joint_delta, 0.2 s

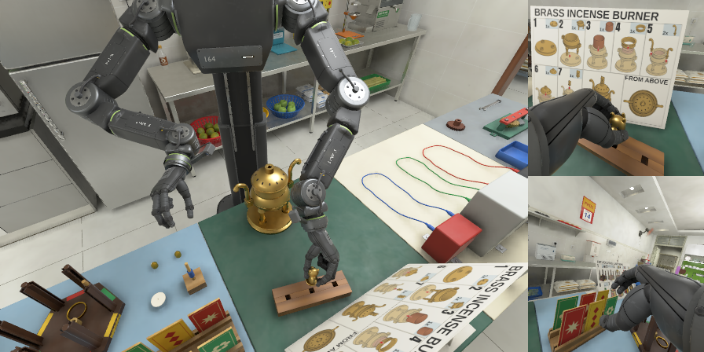R joints 52 38 -82 107 -19 -74 124, 595 -114 260, 66 24 -71, 71 -50 50, 46, tips 13 10 104, 20 69 106, 5 69 106, -8 34 56, -18 32 50. L joints 52 26 -80 61 9 -44 139, 681 181 109, 49 -43 -76, -58 -81 8, 16, tips 13 -24 105, 17 -54 106, 3 -52 106, -8 -33 56, -17 -33 50. Torso joints 880. Base. Camera 942 69 705, -72 1 -69, 5 100 -4

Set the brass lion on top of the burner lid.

R500500500500500500500501t500500500r500500499l500500500 L531524495604544443453485t500484495i500508498m501508497r500500500l499500500 B500500500
